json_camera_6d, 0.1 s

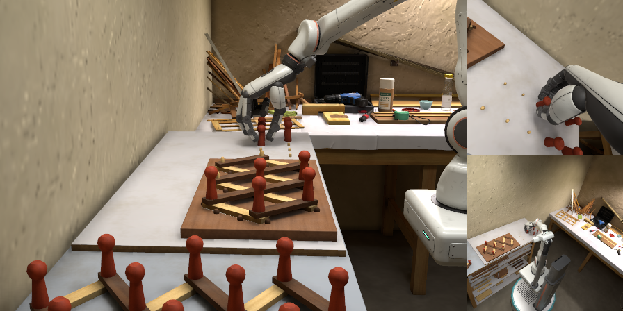R 78 -59 1495, 0 97 25, -100 -1 5, 19, tips 22 46 177, 34 85 178, 9 88 178, -14 57 93, -30 56 84. Base. Camera 363, -1 -97 -25
{"arm": {"position": [0.078, -0.059, 1.495], "rotation": [-0.055, 0.255, -0.965, -0.998, -0.010, 0.054], "gripper": 0.019, "thumb": [0.022, 0.046, 0.177], "index": [0.034, 0.085, 0.178], "middle": [0.009, 0.088, 0.178], "ring": [-0.014, 0.057, 0.093], "little": [-0.030, 0.056, 0.084]}, "base": [0.000, 0.000, 0.000]}

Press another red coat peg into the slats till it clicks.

{"arm": {"position": [0.078, -0.057, 1.496], "rotation": [-0.055, 0.255, -0.965, -0.998, -0.011, 0.054], "gripper": 0.012, "thumb": [0.022, 0.050, 0.177], "index": [0.034, 0.080, 0.178], "middle": [0.009, 0.084, 0.178], "ring": [-0.014, 0.057, 0.093], "little": [-0.030, 0.056, 0.085]}, "base": [0.000, 0.000, 0.000]}
